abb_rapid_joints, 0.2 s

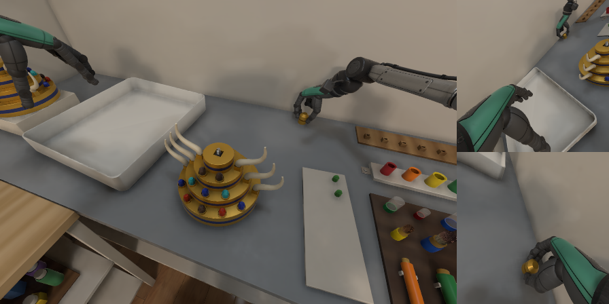R joints 107 40 -107 51 117 -45 -27, 732 -302 25, 0 0 -100, 88 47 0, 24, tips 15 28 124, 24 66 125, 6 66 125, -10 40 65, -21 39 59. L joints 125 71 -91 96 106 -71 -12, 563 303 223, 0 0 -100, -79 61 0, 96, tips 15 12 123, 21 -106 124, 4 -106 125, -13 -107 122, -28 -104 102. Torso joints 147. Base. Head -3 31. Camera 201 -5 405, 70 -4 -72, -5 -100 1
T_ROB_R: MoveAbsJ [107.4,40.4,-107.1,51.2,117.2,-45.3,-26.6], vmax, fine, tool0;
T_ROB_R: g_MoveTo 23.5;
T_ROB_R: Set_thumb [15.1,27.7,124.0];
T_ROB_R: Set_index [23.8,66.1,125.1];
T_ROB_R: Set_middle [6.1,66.4,124.6];
T_ROB_R: Set_ring [-9.9,40.4,64.9];
T_ROB_R: Set_little [-20.9,38.9,58.9];
T_ROB_L: MoveAbsJ [125.2,71.4,-90.9,96.0,106.2,-71.3,-11.7], vmax, fine, tool0;
T_ROB_L: g_MoveTo 96.0;
T_ROB_L: Set_thumb [15.1,12.0,123.1];
T_ROB_L: Set_index [21.1,-105.7,124.2];
T_ROB_L: Set_middle [4.0,-106.2,125.3];
T_ROB_L: Set_ring [-12.5,-106.9,121.6];
T_ROB_L: Set_little [-28.1,-104.4,102.2];
Set_torso [147.1];
Set_base [0.0,0.0,0.0];
Set_head [-3.0,31.0];

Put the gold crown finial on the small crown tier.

T_ROB_R: MoveAbsJ [107.5,40.5,-107.1,51.3,117.2,-45.2,-26.5], vmax, fine, tool0;
T_ROB_R: g_MoveTo 7.2;
T_ROB_R: Set_thumb [18.1,53.6,114.3];
T_ROB_R: Set_index [21.8,52.9,121.1];
T_ROB_R: Set_middle [5.7,54.3,119.7];
T_ROB_R: Set_ring [-9.9,40.4,62.1];
T_ROB_R: Set_little [-20.4,38.9,56.1];
